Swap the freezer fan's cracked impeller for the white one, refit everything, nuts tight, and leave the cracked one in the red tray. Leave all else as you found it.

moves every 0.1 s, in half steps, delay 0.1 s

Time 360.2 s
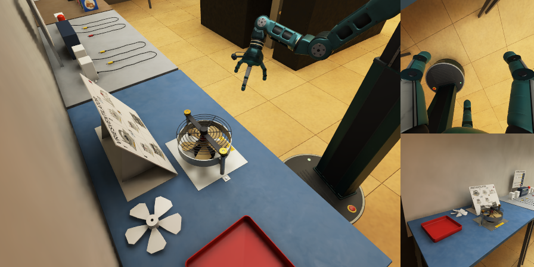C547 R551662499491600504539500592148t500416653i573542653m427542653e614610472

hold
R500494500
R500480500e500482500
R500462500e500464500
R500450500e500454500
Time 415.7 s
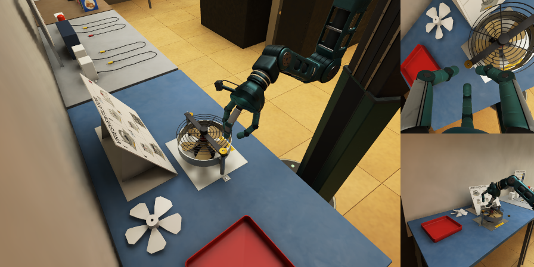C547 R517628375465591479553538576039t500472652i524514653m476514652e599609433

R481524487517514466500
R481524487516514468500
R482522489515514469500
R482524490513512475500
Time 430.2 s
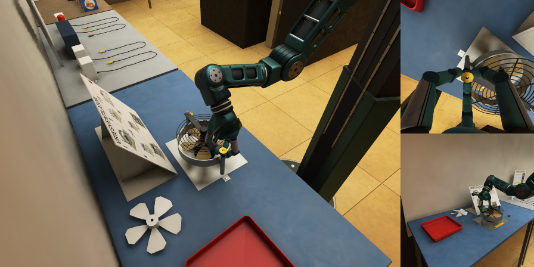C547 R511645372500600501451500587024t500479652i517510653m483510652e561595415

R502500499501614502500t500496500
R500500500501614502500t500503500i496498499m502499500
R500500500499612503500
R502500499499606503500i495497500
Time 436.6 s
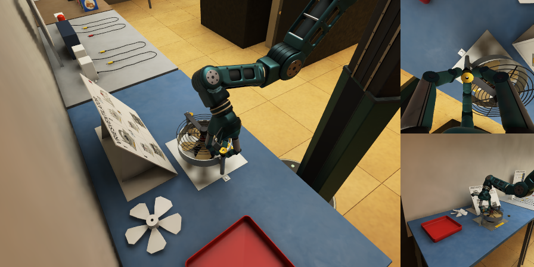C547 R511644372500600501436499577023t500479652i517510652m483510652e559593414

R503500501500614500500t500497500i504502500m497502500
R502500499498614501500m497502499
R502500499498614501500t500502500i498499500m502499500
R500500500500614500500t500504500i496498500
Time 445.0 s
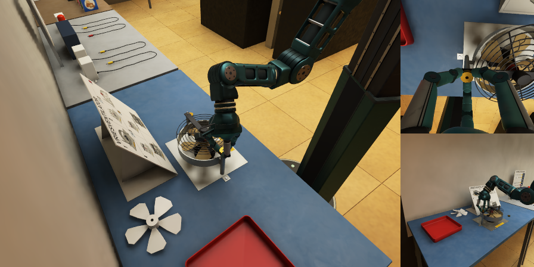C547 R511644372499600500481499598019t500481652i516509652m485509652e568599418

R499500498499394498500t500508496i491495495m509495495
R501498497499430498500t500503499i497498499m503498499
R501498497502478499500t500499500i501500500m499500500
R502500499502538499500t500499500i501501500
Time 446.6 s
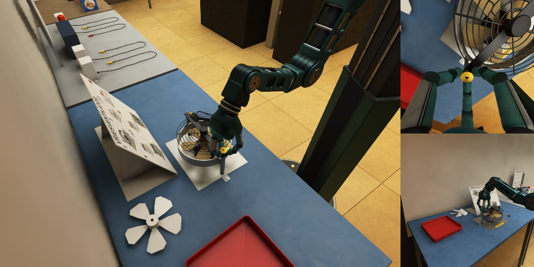C547 R511644372500600500573500569022t500480653i517510654m484509653e578603419

Rt500512495i485491492m514492492
R500500500500492500500i486492492
R500500500500454500500
R500500500500414500500
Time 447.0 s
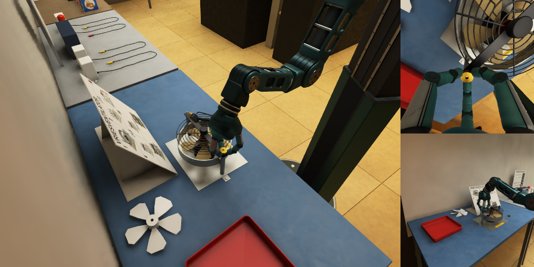C547 R511644372500600500569500572019t500482652i515509652m485509652e578603419

R500500500500392500500
R500500500500386500500
R499498498499386498500
R499498498499386498500
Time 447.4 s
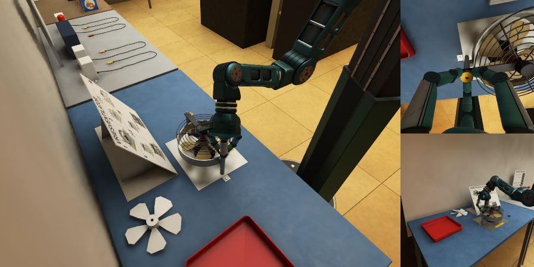C547 R511644372499600501500499600019t500481652i515509652m485509652e571601419

R499500498499388498500
R499500498500394500500t500508497i490494495m510494495
R501498497500430500500t500503499i497498499m503498499
R502498499500478500500t500499500i501500500m499500500
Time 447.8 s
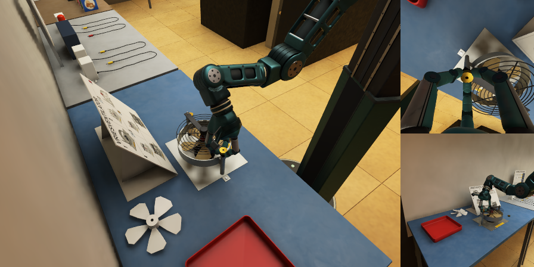C547 R511644372500600500431500573020t500481652i516509652m485509652e559593414

R500500500500540500500t500498500i501501500
R500500500500586500500t500498500i501501500m499501500
R502500499500610500500t500498500i502501500m499501500
R502500499500614500500t500495500i505503500m496502500
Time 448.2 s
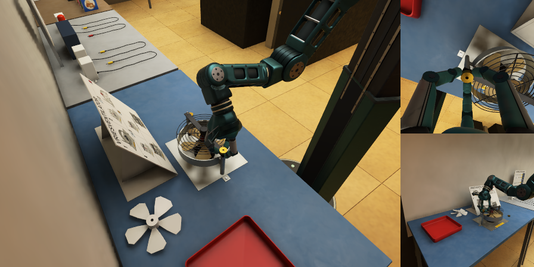C547 R511644372500600500459500591024t500479653i517510653m482510653e561595415

R500502500500614500500
R500500500501614502500t500504500i496498500m503498500
R500500500501614502500t500505500i495497500
R500500500499606503500t500505500
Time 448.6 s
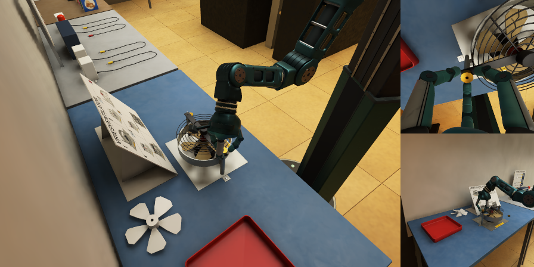C547 R511644372501600500538499592028t500478653i519511653m481511653e572601419

R500500500499570503500t500501500i494497500m505497500
R502498499501522502500t500503499i495497498m504498498
R500500500503462501500t500507497i491495495m509495495
R497500499502414499500t500509496i490494494m510494494
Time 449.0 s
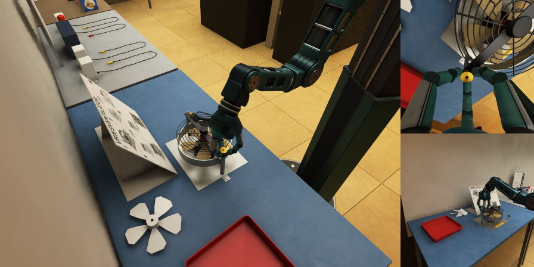C547 R511644372500600500569500572021t500480653i516509654m484509653e578603419

R497500499500390500500m509495495
R499498498497386499500t500509496i489494494m510494495
R499498498497386499500t500510496i488493493m511493494
R499498498499386498500t500511495i487492492m513492493
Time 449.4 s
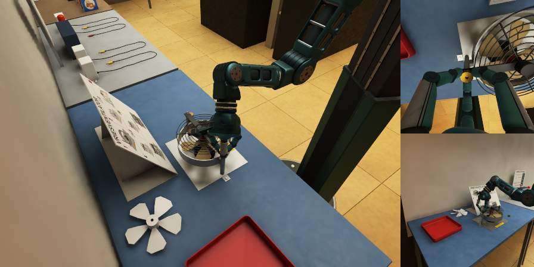C547 R511644372500600500501500600020t500481652i516509653m485509652e571601419

R499498498500386500500
R501498497500394500500t500508497i490494495m510494495
R501498497499430498500t500503499i497498499m503498499
R501498497501478497500t500499500i501500500m499500500
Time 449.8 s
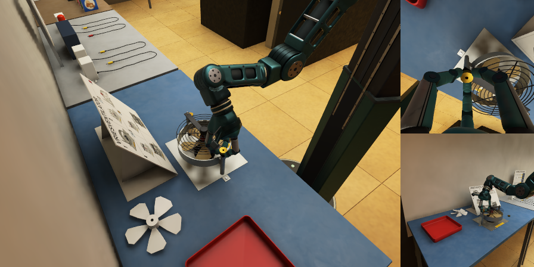C547 R511644372499600500432500573020t500481652i515509652m485509652e560593414

R502498499502538499500t500498500i501501500m499501500
R502500499503586501500t500498500i502501500m499501500
R503500501500610500500t500498500i502501500m499501499
R502500499498614501500t500495500i505503500m496502499
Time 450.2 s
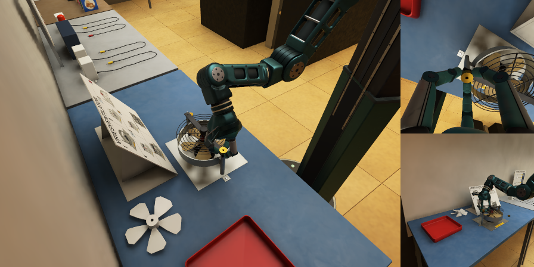C547 R511644372500600501460499592025t500479652i517510653m482510653e561595415

R501500502498612501500t500497500
R500502500500614500500t500503500i496498500m503498500
R500502500501612502500i495497500m504498500
R502500499501606502500t500505500
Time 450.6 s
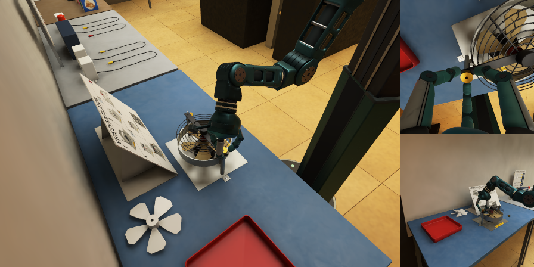C547 R511644372501600500539500592028t500477652i519511653m481511652e572601419

R502498499499570503500t500505500i495497500m504498500
Rt500505500i499499499m499500500
R500500500500506500500t500503499i494497497m504498498
R500502500502500499500t500506497i489494494m509495496
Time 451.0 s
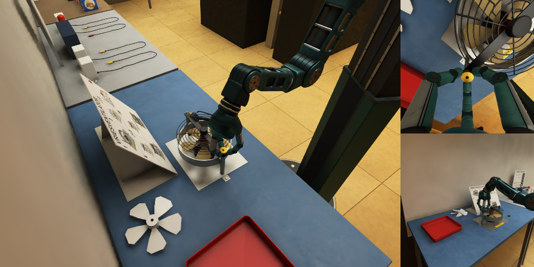C547 R511644372500600499572501569022t500481653i517510654m483510653e578603419

Rt500507496i488493494m511494495
hold
R500498500500492500500
R500500500500456500500m509495496
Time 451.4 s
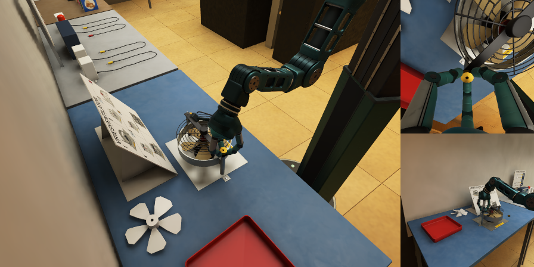C547 R511644372500600500572500569020t500482652i516509653m484509652e578603419

R500500500500416500500
R500500500500392500500
R500500500500386500500t500508496i488493494m510495495
R500500500499386498500t500509496i486492493m511494494
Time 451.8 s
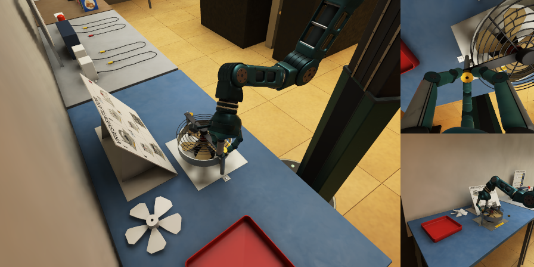C547 R511644372500600501521500598020t500482652i516509653m484509652e573602419

R500500500499386498500t500510495i485492492m512493493
R500498500500386500500
R500498500500394500500t500507497i489494495m509495496
R499498498499432498500t500503499i496498498m503498499
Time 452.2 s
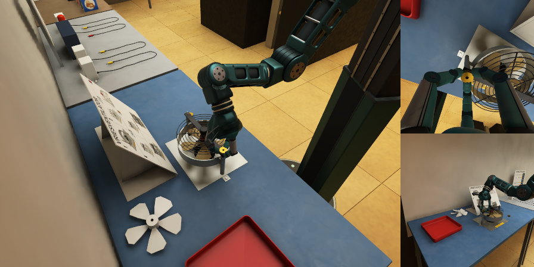C547 R511644372499600500444499583019t500482652i516509653m485509652e562595416

R501498497499478498500t500499500i501500500m499500500
R500500500500538500500t500498500i501501500m499500500
R500500500501586502500t500498500i502501500m499501500
R502500499500610500500t500498500i502501500m499501500
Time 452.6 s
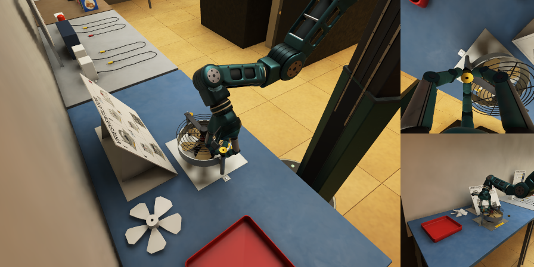C547 R511644372500600500442500582024t500480652i517510653m482510652e559593414

R502500499500614500500t500495500i505503500m496502500
R501500502500614500500
R500500500500614500500t500503500i496498500m503498500
R500500500499612503500t500505500i495497500
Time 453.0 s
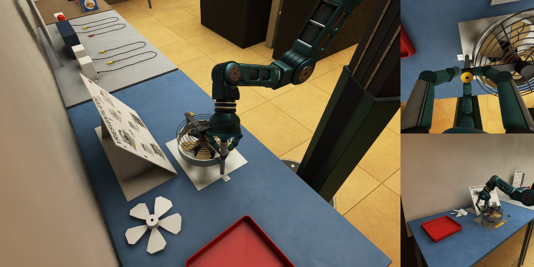C547 R511644372501600501520499598032t500475652i521512653m479512652e570600418

R502500499499604503500
R502500499499570503500t500505500i494497499m505497500
R501500497500522500500t500502499i497498498m502499499
R500500500502462499500t500505497i491495495m507496496
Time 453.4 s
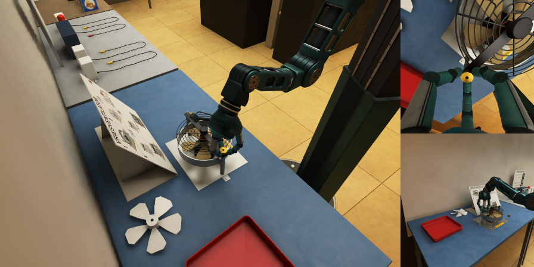C547 R511644372500600500572500570022t500481653i517510653m484509653e578603419

R500500500502416499500t500509495i486492492m512493493
R500500500500392500500t500511495i485491492m513492493
R499498498500386500500
R499498498499384498500i486492493
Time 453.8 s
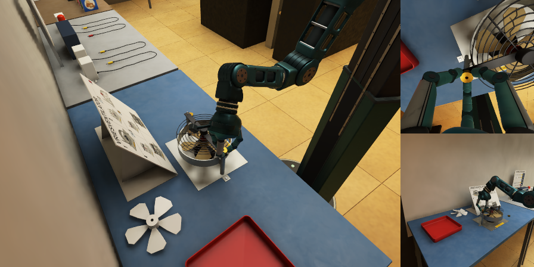C547 R511644372500600501521499598019t500481652i515509652m485509652e573602419

R499498498499386498500
R499498498499386498500
R499498498500394500500t500508497i490494495m509495496
R501498497499430498500t500503499i497498499m503498499
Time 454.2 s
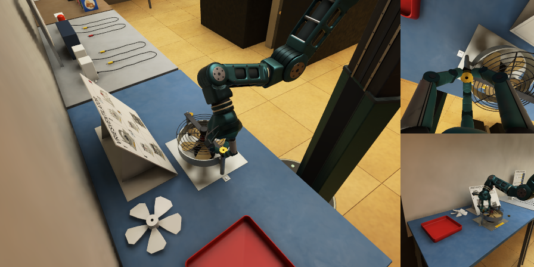C547 R511644372500600501444499583019t500481652i515509652m485509652e562595415

R502500499499478498500t500499500i501500500m499500500
R502500499500538500500t500498500i501501500
R502500499501586502500i501501499m499501499
R502500499500610500500t500498500i502501500m499501500
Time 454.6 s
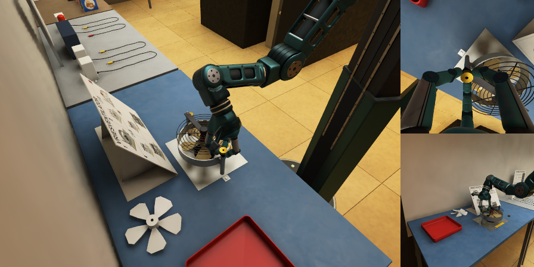C547 R511644372500600500442500581023t500479652i517510653m483510653e559593414

R501500502500616500500t500496500i504502500m497502500
R500500500500614500500t500498500m497502500
R500500500499612503500t500503500i497498500m502499500
R500500500499614503500m504498500
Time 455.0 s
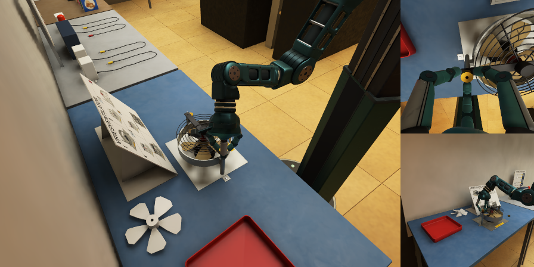C547 R511644372501600500519499598030t500476652i520512653m480511652e570600418

R500500500501606502500t500504500
R499498498501570502500t500504500i495497500m504498500
Rt500501500i497498499m503498499
R500500500500506500500t500505498i491495496m508495496
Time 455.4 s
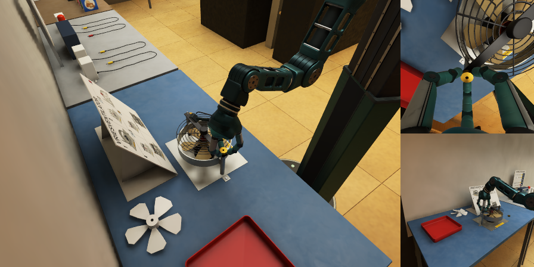C547 R511644372500600500572500569022t500480653i517510654m483510653e577603419

Rt500509496i486492492m513493493
Rt500510495i485492491m514492492
Ri486492492
R502498499501492502500
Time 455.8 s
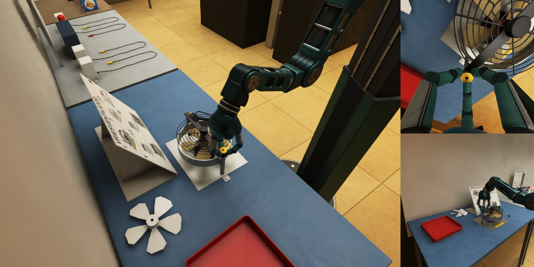C547 R511644372500600500572500569020t500481652i515509652m484509652e577603418

R502498499500456500500
R500500500500414500500
R500500500499392498500
R500500500500388500500
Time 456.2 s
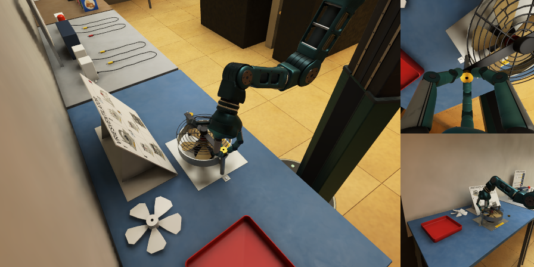C547 R511644372500600501540499592019t500481652i515509652m485509652e575602419

R500500500500386500500
R500500500499386498500
R500498500499386498500
R500498500499394498500
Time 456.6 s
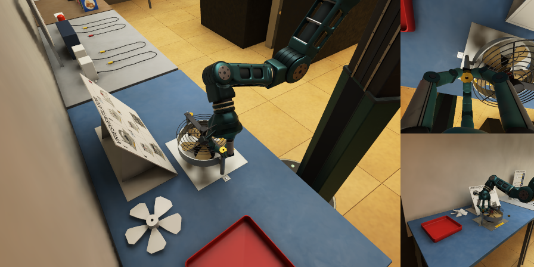C547 R511644372500600501461499592020t500481652i515509652m485509652e565597417

R502498499499430498500
R502498499500472500500
R502496499
R502492499500500500500
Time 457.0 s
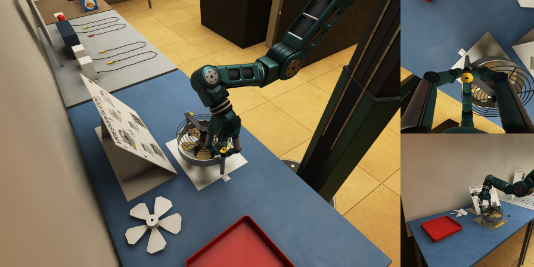C547 R511644372500600500427500569019t500481652i515509652m485509652e558591413

hold
R500496500
hold
hold
R500494500500506500500
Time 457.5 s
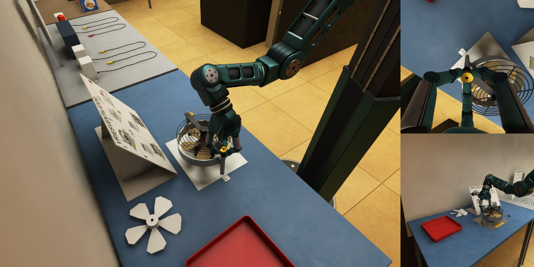C547 R511643372500600500427500569019t500481652i515509652m485509652e557591413

R500490500500510500500
R502486499500514500500
R503484501500518500500
R501478502500524500500
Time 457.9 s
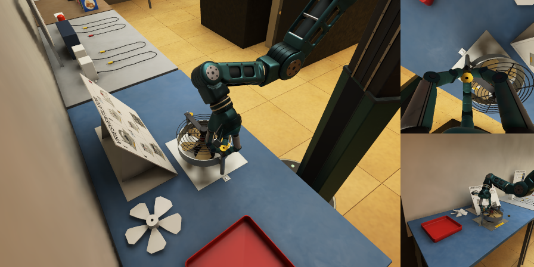C547 R511641372500600500432500573019t500481652i515509652m485509652e558592413

R499472507500530500500
R495476533500534500500
R494482564500538500500
R491486587500540500500
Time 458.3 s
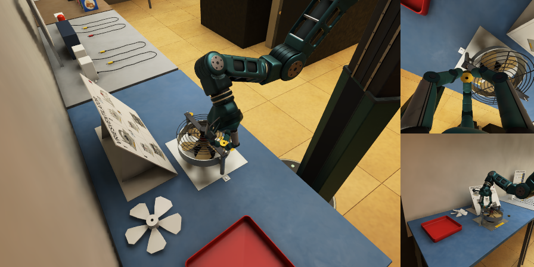C547 R511636374500600500447500585019t500481652i515509652m485509652e560594416

R491488596500540500500
R490492599500540500500
R491492601502540499500
R490492599502540499500
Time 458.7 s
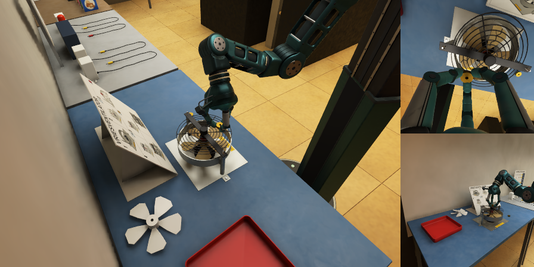C547 R509634393500600499474501597019t500481652i515509652m485509652e564599426

R491494596502540499500
R492504594500540500500
R491518592500540500500
R492538585503540501500
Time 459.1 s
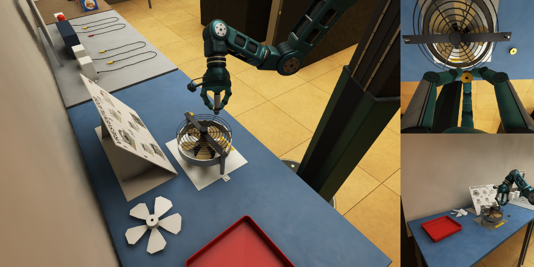C547 R507633413500600499503501600019t500481652i515509652m485509652e568601434

R493554578503540501500
R494564573502538499500
R493566571500540500500
R493566571501540502500i487492493m512492494
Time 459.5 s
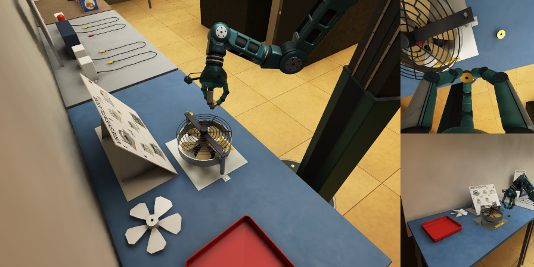C547 R505643430500600500530500595019t500481652i515509652m485509652e573604440

R493566571501540502500
R495564571503538501500
R495562566503536501500
R494556560501532502500m512492493
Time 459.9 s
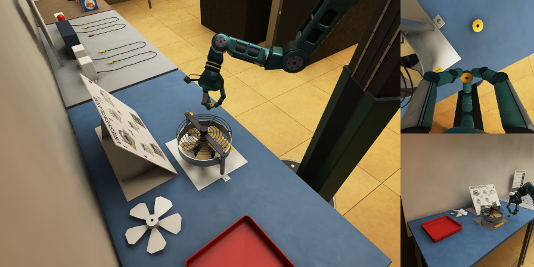C547 R504657444501600500556500583020t500481652i515509652m484509652e577605443

R495550551501528502500
R496546535501520502500
R498544521502512499500
R500538509
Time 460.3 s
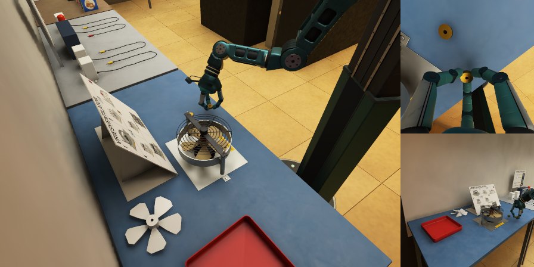C547 R503668455500600500571500570020t500481652i515509652m484509652e577605446

R499528503t500507497i490494495m509494495
R500514500501500502500t500502499i497498499m503498499
Rt500499500i501500500m499500500
Rt500499500i501501500
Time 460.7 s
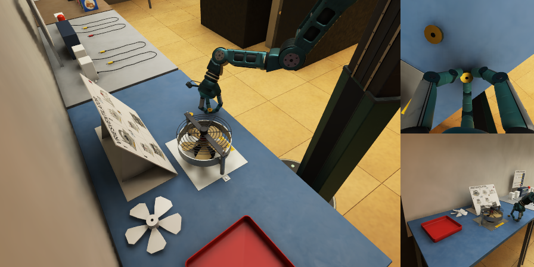C547 R502674456501600500573499568020t500481652i516509652m484509652e576604446

Rt500498500i501501500m499501500
R500500500t500498500i502501500m498501500
Rt500494500i506503500m494503500
Rt500494500i507504499m494504499
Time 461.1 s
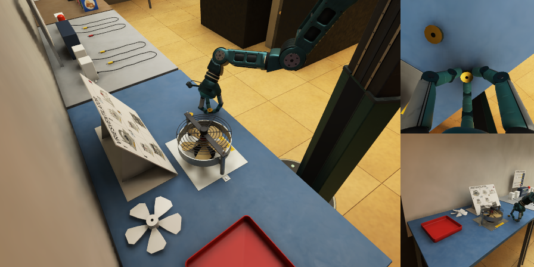C547 R502674456500600500573500568025t500479652i518510653m482510653e577604446

Ri505503500m495503500
hold
Rt500499500
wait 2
R500486500
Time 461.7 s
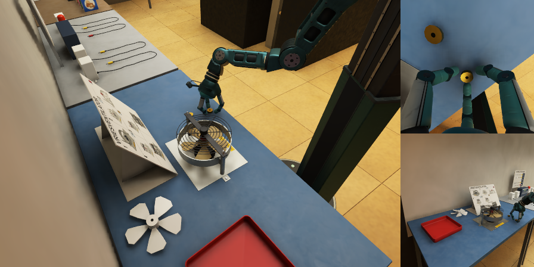C547 R502674456500600500573500568038t500473652i524514653m476514652e577604446

R500472500
R500460500
R500452496498500501500
R502440479499496507500
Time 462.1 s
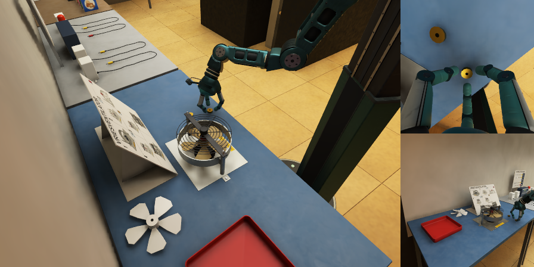C547 R502669456500600501573500568038t500472652i524514653m476514652e577604446

R506434460498492514500
R508432435497486521500
R509434417496482526500
R511434407496480530500
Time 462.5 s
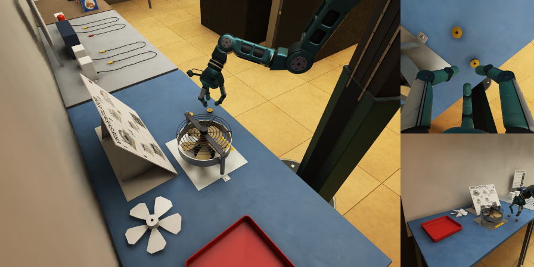C547 R503656449491600499569508572038t500472652i524514653m476514652e583607443

R510434405495480533500
R508436406493480534500
R508436406494480531500
R508438406494480531500
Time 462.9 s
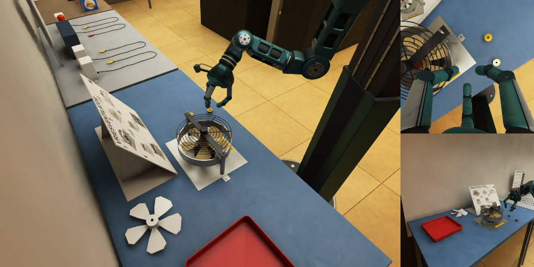C547 R504642429469595493555524580038t500472652i524514653m476514652e595609438

R505440405495480533500
R505440404493480534500
R503444409495480528500
R493470431501484506500
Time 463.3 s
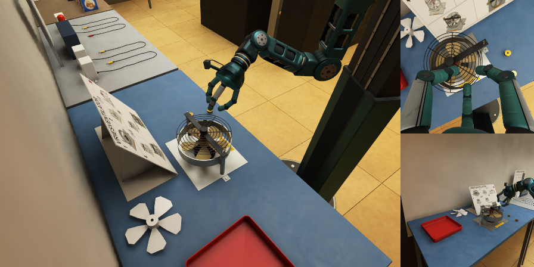C547 R505629410450585485536537586038t500472652i524514653m476514652e602610436

R482498455506492484500
R474516477510496469500
R473524488512498464500
R474526492513500461500
